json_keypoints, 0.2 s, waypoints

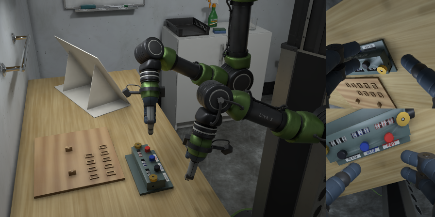R 397 -272 162, 0 0 -100, -59 -80 0, 49, tips 0 -33 145, 12 33 146, -12 32 147. L 420 -60 133, -15 -39 -91, 75 55 -36, 50, tips 0 34 145, 12 -33 146, -12 -33 147. Base. Camera 963 460 710, -57 -67 -47, -77 64 1
{"right": {"points": [396.6, -271.6, 281.8, 417.4, -244.0, 161.8, 376.5, -299.5, 161.8], "thumb": [0.0, -33.5, 145.5], "index": [11.5, 32.5, 146.5], "middle": [-11.5, 32.5, 146.6]}, "left": {"points": [438.1, -13.2, 242.4, 445.9, -40.9, 120.8, 393.5, -79.2, 146.1], "thumb": [0.0, 34.1, 145.4], "index": [11.5, -32.7, 146.5], "middle": [-11.5, -32.8, 146.6]}, "base": [0.0, 0.0, 0.000]}

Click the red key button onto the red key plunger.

{"right": {"points": [396.7, -251.3, 309.4, 417.2, -223.1, 189.4, 376.0, -279.1, 189.3], "thumb": [0.0, -33.7, 145.4], "index": [11.5, 33.2, 146.4], "middle": [-11.5, 32.5, 146.3]}, "left": {"points": [438.0, -13.2, 242.5, 445.9, -40.8, 120.9, 393.4, -79.1, 146.2], "thumb": [0.0, 34.2, 145.3], "index": [11.5, -32.8, 146.4], "middle": [-11.5, -32.7, 146.5]}, "base": [-0.1, -0.1, 0.000]}
